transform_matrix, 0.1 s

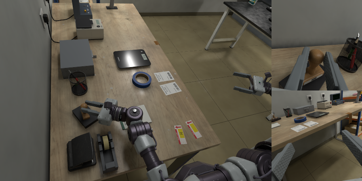R 483 -68 91, 58 81 -10, 82 -57 10, 104. L 484 786 87, 51 85 -10, 86 -51 0, 30. Camera 48 768 701, 59 -29 -76, -29 -95 13
right matrix: -0.027 0.817 0.576 0.483 0.142 -0.568 0.811 -0.068 0.990 0.104 -0.100 0.091; gripper: 0.104
left matrix: 0.051 0.859 0.510 0.484 0.086 -0.512 0.854 0.786 0.995 0.001 -0.100 0.087; gripper: 0.030

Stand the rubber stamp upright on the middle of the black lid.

right matrix: -0.028 0.817 0.576 0.483 0.141 -0.568 0.811 -0.067 0.990 0.104 -0.099 0.091
left matrix: 0.053 0.859 0.510 0.485 0.087 -0.513 0.854 0.786 0.995 0.000 -0.102 0.085; gripper: 0.046
